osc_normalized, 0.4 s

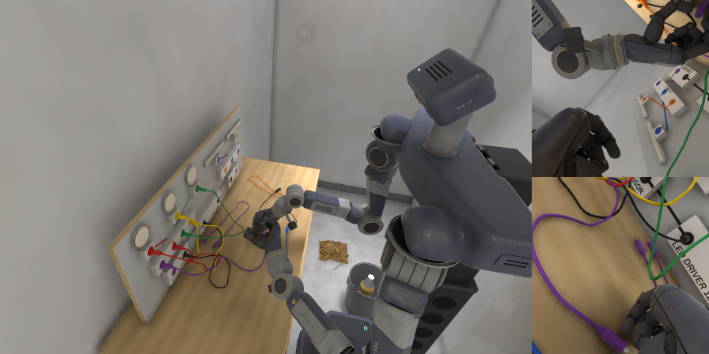R 463 -146 0, 5 -13 -99, 93 37 0, 10, tips 18 29 107, 18 65 108, 6 44 75, -10 40 66, -21 39 59. L 474 4 215, 92 -35 19, 35 94 0, 11, tips 18 -28 107, 17 -65 108, 6 -43 74, -10 -40 66, -21 -39 59. Base. Camera 302 626 878, 16 -79 -59, -98 -21 2

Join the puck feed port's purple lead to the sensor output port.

[0.000, 0.004, -0.026, 0.000, 0.000, 0.000, 0.97, 0.000, 0.006, 0.000, 0.008, -0.032, -0.002, 0.000, 0.000, 0.000, 0.000, 0.000, 0.000, 0.000, 0.000, 0.000, 0.000, 0.000, 0.000, 0.000, 0.000, 0.000, 0.76, 0.000, 0.000, 0.000, 0.000, 0.000, 0.000, 0.000, 0.000, 0.000, 0.000, 0.000, 0.000, 0.000, 0.000, 0.000, 0.000, 0.000, 0.000]
